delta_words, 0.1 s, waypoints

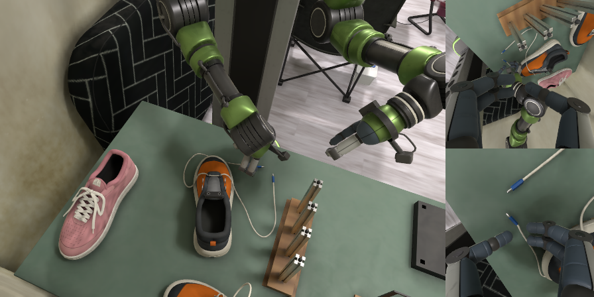R 125 765 463, -1 100 0, -53 0 -85, 20, tips 0 -19 129, 12 18 130, -12 18 130. L 247 527 355, -46 89 9, -68 -28 -67, 15, tips 0 17 130, 12 -15 130, -12 -15 130. Base. Camera 790, 4 83 56, 100 -4 0

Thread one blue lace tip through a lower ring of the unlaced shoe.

R down 6 tipaway 0t500500500i500500500m500500500 L right 0 close 1t500500500i500501499m500500500 B500500500
